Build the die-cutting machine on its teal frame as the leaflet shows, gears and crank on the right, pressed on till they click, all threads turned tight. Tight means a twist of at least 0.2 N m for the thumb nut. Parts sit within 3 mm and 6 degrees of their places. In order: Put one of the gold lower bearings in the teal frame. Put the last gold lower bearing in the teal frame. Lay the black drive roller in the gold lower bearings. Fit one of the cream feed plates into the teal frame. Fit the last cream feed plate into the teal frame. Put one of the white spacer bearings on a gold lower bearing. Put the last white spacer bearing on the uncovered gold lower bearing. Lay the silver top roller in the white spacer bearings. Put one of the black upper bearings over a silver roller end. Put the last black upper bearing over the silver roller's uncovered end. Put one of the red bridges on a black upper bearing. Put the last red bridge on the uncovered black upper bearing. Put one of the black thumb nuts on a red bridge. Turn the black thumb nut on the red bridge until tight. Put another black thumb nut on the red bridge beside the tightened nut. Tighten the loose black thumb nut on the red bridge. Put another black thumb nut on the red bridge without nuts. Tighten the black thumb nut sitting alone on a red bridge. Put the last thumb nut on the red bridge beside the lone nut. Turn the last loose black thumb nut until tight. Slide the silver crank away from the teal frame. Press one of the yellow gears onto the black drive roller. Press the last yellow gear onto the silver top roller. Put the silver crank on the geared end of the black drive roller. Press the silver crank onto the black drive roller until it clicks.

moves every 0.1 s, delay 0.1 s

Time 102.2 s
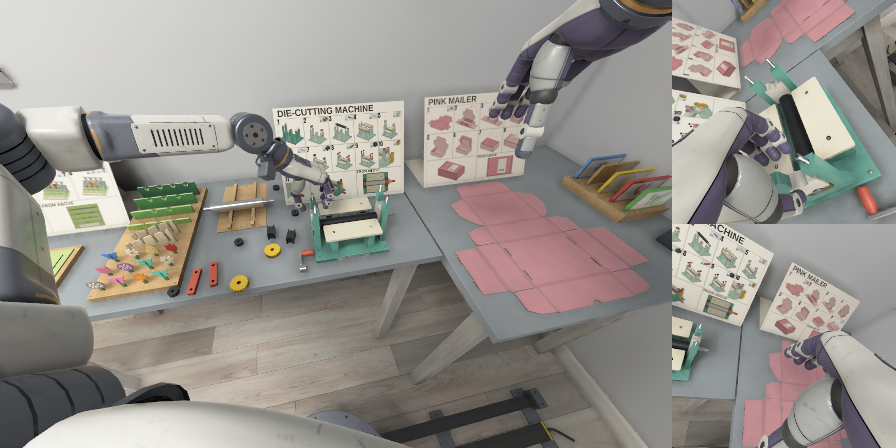C546 R557534327500600500523500597096t515488623i521606624m504606625r487607622l472604602e619516264 L485596362501600499404501473041t515481624i521425626m504425625r488425622l473422609e393534313

L484488508501490502500
L469495515501481502500
L455498521502472503500e480494479
L448499523502468503500e480499479
L447499524502467504500e482504482
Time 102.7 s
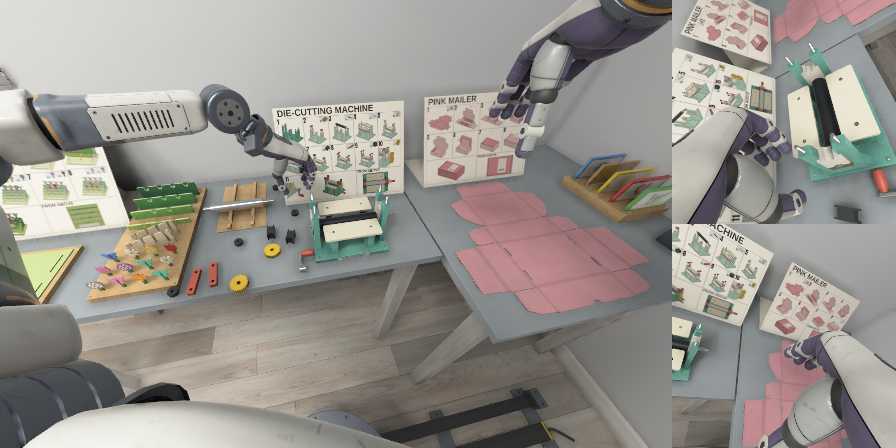C546 R557534327500600500523500597096t515488623i521606624m504606625r487607622l472604602e618516264 L472588367499600500414499449041t515481624i521425626m504425625r488424622l473422609e387530307

L446500525502466504500e485507485
L446502526502466505500e488509489
L445504526502466505500
L446514525502467504500
L448529525502468504500e497513501
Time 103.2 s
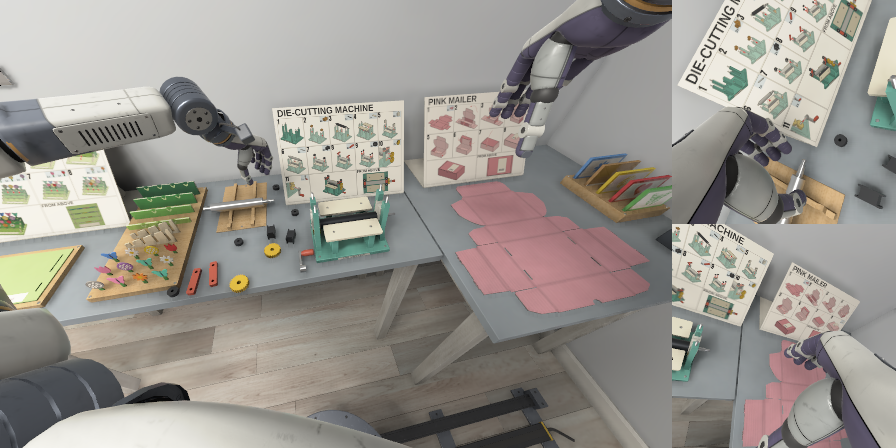C546 R557534327500600500523500597096t515488623i521606624m504606625r487607622l472604602e618515264 L445588380492600501457497410041t515481624i521425626m504425625r488424622l473422609e380534300

L453544523502470504500e501518507
L458552521502473504500e505516511
L465550517502478504500
L472541513501483503500
L481529509501488502500e505512508
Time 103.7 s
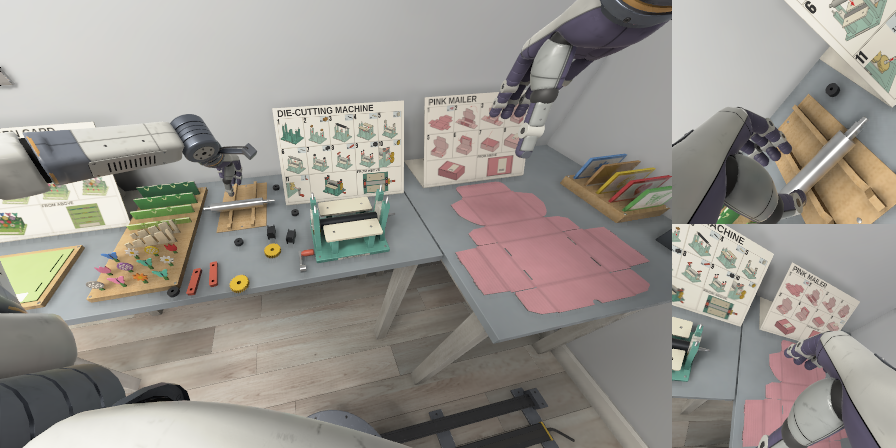C546 R557534327500600500523500597096t515488623i521606624m504606625r487607622l472604602e619515264 L422608391486599498505499400041t515481624i521425626m504425625r488424622l473422609e380541303

L487520506501492501500e504512507
L493512503501495501500e502509504
L497505502e501505502
hold
L500500500
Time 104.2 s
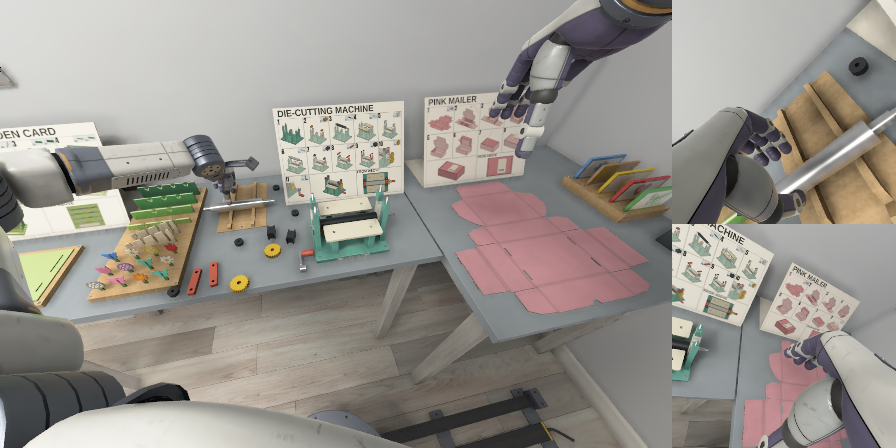C546 R557534327500600500523500597096t515488623i521606624m504606625r487607622l472604602e619516264 L416618394485599497519500402041t515481624i521425626m504425625r488424622l473422609e382545305

hold
L500501500
L504508501
L507516502
L508521502
L506521501499499500500
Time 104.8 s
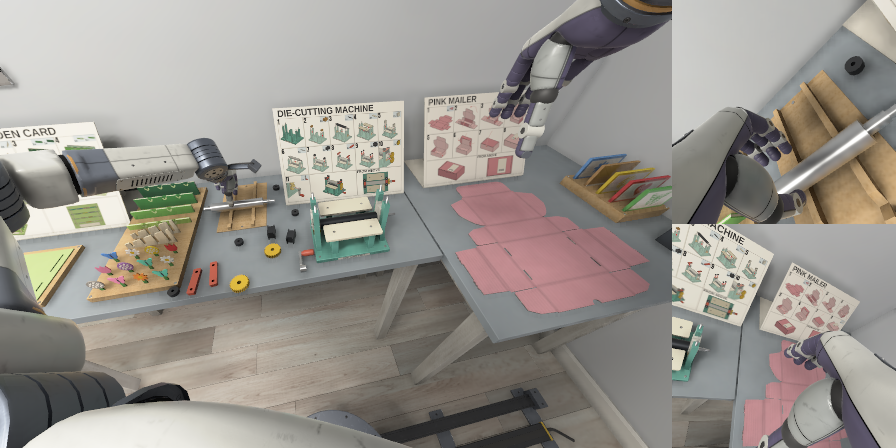C546 R557534327500600500523500597096t515488623i521606624m504606625r487607622l472604602e619516264 L417621394485599498518500402041t515481624i521425626m504425625r488424622l473422609e383546307

L503517500
L501512500500500500500
hold
L500502500
hold
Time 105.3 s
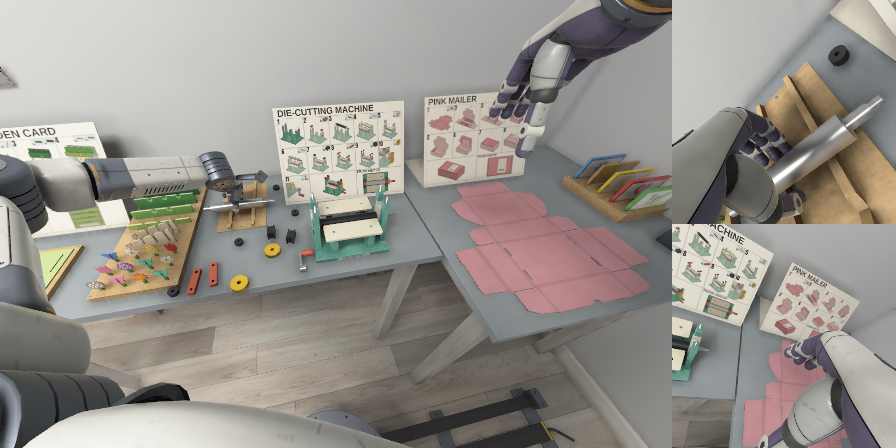C546 R557534327500600500523500597096t515488623i521606624m504606625r487607622l472604602e619515264 L419628394485599497519500402041t515481624i521425626m504425625r488424622l473422609e385549309

hold
Lt500495500i500505500m500505500r500505500l500505500
hold
Li500506500m500505500r500505500l500505500
Lt500496500i500506500m500505500r500505500l500505500
Li500506500m500505500r500505500l500505500
Lt500496500i500501500m500506500r500505500l500505500
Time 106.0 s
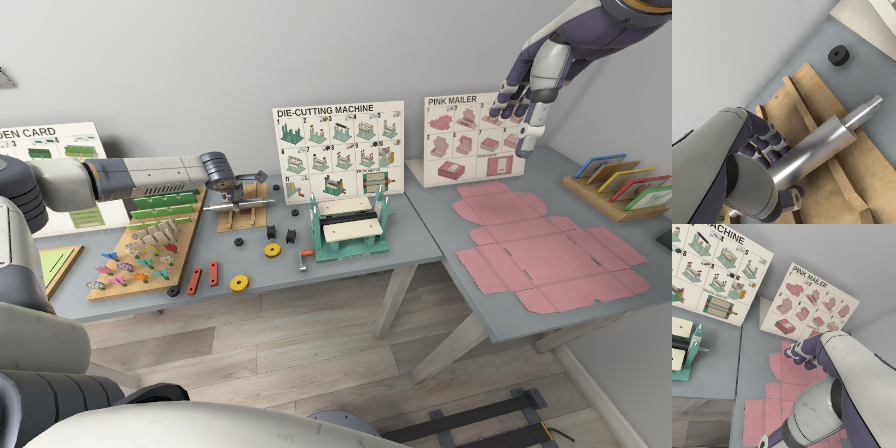C546 R557534327500600500523500597096t515488623i521606624m504606625r487607622l472604602e619516264 L419628394485599497519500402030t515476624i521432626m504431626r488431622l473429609e385549309

Lt500499500m500500499r500500499l500505500
Lt501484496i500511497m500505498r500503499l500505500
Lt503467487i499520493m501510496r500505499
Lt505457478i499527489m501514494r500506498
Lr501507498
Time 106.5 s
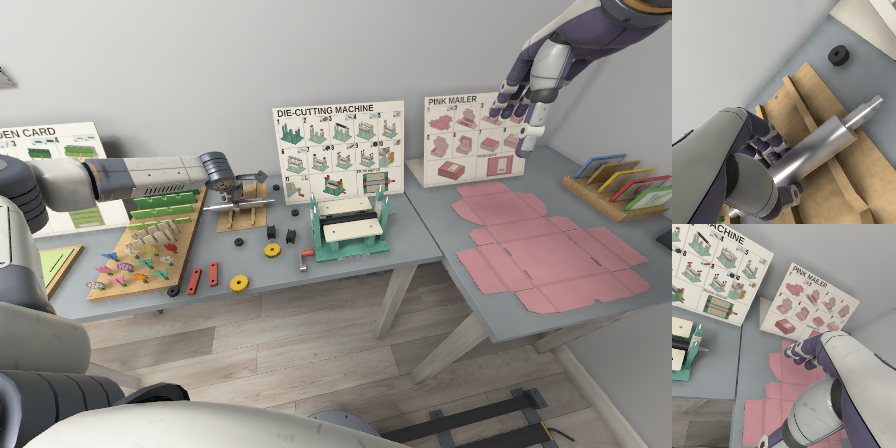C546 R557534327500600500523500597096t515488623i521606624m504606625r487607622l472604602e619515264 L419628394485599497519500402023t515472624i521434625m504433625r487433622l473437609e385549309

L501499500t505458479m500515495l500502500e497510498
Le494518496
Re500501500 Li497526489e495522494
Le496521495
Le496520494
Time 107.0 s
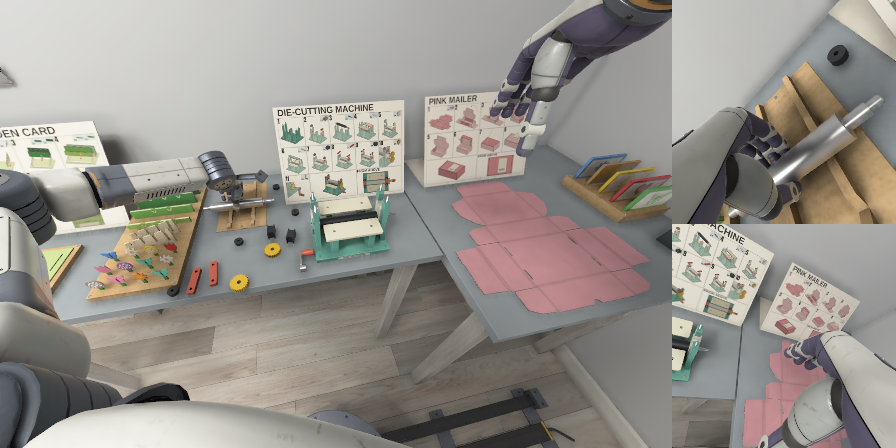C546 R557533327500600500523500597096t515488623i521606624m504606625r487607622l472604602e619515264 L419628394485599497518500402022t514471624i518434625m503433626r488433621l473439609e384554308

Le497522494
Le499521496
Le499520495
Le500519496
Le501520496
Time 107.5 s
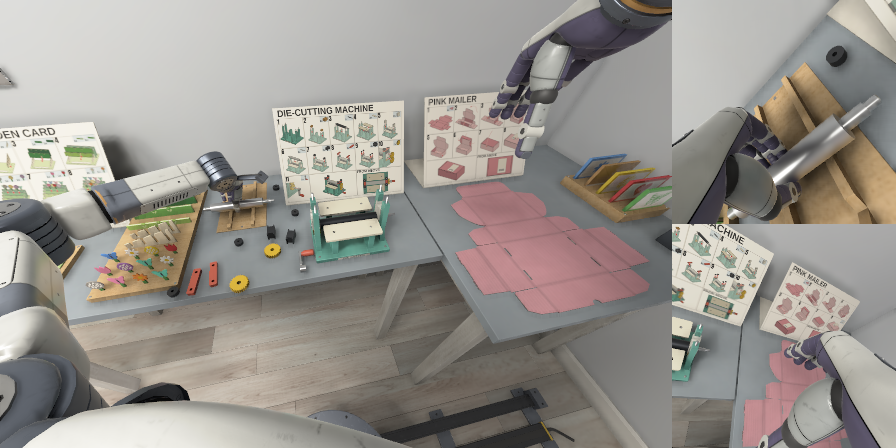C546 R557534327500600500523500597096t515488623i521606624m504606625r487607622l472604602e619516264 L419629394485599497518500402022t514471624i516435625m503434626r488434621l473439609e382565305

Le502521496
Le503523495
Le504523496
Le505523496
Le507525496
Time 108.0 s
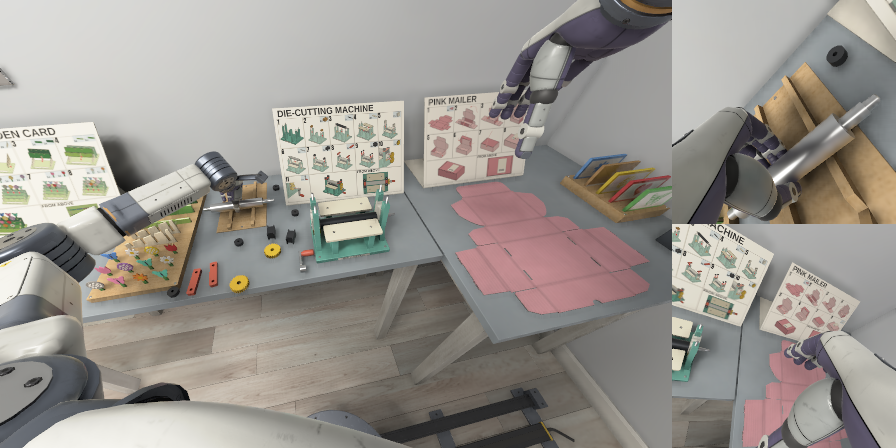C546 R557534327500600500523500597096t515488623i521606624m504606625r487607622l472604602e619515264 L419628394485599497518500402022t514471624i516435625m503434626r488434621l473439609e384576303

Le508524496
Le510525496
Le512527496
Lt507458478i504527489m501514494r500506499e514528496
Le517529497
